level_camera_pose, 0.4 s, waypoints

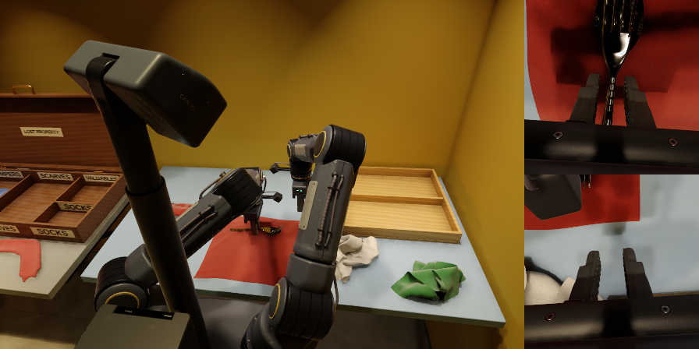R 83 743 896, 0 100 0, 16 0 99, 22. L -80 837 893, 0 100 0, -17 0 -99, 24. Base. Camera 1634, -4 56 83, 100 7 0
R521686474500600500516500599022 L480709473500600500483500401024 B500500500

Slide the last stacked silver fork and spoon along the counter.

L480710473500600500483500401024
